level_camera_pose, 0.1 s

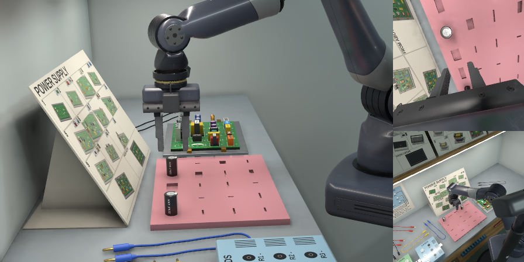R -58 348 1064, -1 100 0, 100 1 3, 38. Camera 453, -1 29 96, 100 3 0
R485587516499600500600501503038

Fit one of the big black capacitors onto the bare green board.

R485588502499600500600501504038
